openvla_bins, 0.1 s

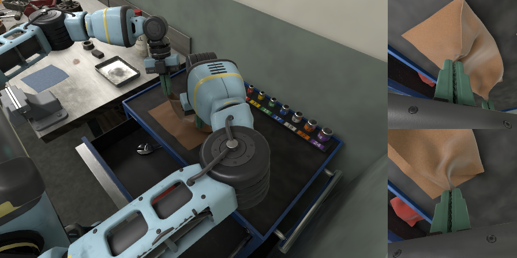R 20 -17 709, 0 66 75, 95 -23 20, 2. L -94 -136 791, 11 86 50, 99 -5 -12, 2. Base. Camera 761, 1 -63 -78

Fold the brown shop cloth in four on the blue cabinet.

126 132 129 129 132 133 0 125 132 129 135 135 135 1 128 128 128
